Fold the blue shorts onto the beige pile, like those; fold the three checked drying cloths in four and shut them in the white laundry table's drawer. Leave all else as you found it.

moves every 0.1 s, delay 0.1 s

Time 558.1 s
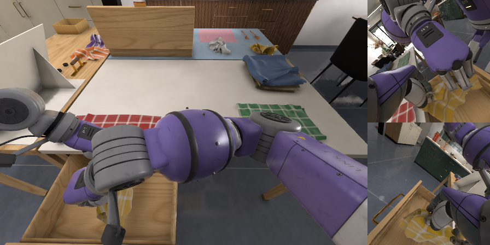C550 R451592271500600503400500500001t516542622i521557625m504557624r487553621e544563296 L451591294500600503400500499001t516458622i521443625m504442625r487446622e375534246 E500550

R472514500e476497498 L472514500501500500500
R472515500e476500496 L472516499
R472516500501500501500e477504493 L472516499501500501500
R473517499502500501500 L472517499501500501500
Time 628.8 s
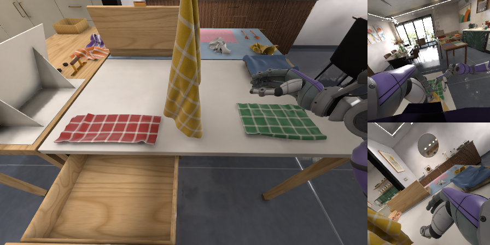C550 R548557335410531532534500594042t515518624i521576625m504575625r488577621e603581234 L499496344517593469403511479000t516457622i522444626m504446624r487449622e461489293 E500550

hold
hold
hold
hold
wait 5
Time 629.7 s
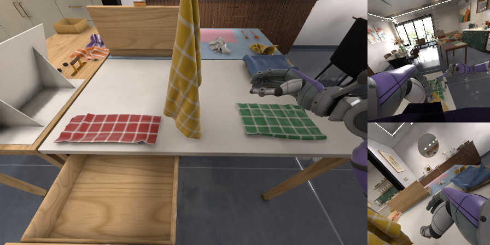C550 R548557335410531532534500594042t515518624i521576625m504575625r488577621e603581234 L499496344517593469403511479000t516457622i522444626m504446624r487449622e461489293 E500550

hold
hold
hold
hold
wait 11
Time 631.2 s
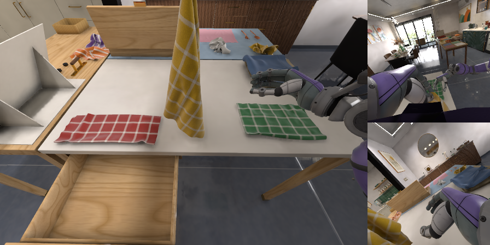C550 R548557335410531532534500594042t515518624i521576625m504575625r488577621e603581234 L499496344517593469403511479000t516457622i522444626m504446624r487449622e461489293 E500550

hold
hold
hold
hold
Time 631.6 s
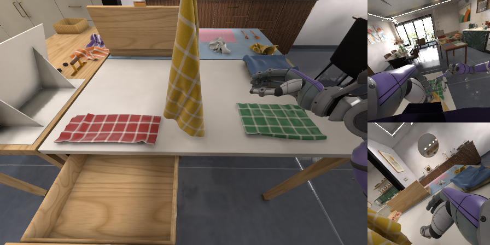C550 R548557335410531532534500594042t515518624i521576625m504575625r488577621e603581234 L499496344517593469403511479000t516457622i522444626m504446624r487449622e461489293 E500550

hold
hold
hold
hold
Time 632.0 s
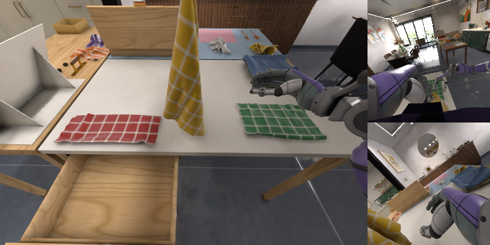C550 R548557335410531532534500594042t515518624i521576625m504575625r488577621e603581234 L499496344517593469403511479000t516457622i522444626m504446624r487449622e461489293 E500550

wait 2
R499501501500498500500 L500499500501501500500
R499501501500496501500 L501499499e476505506
R499502502500494501500e506492502 L501500496502501501500e458510509
R498502502500493501500 L500501494503501501500e461510506
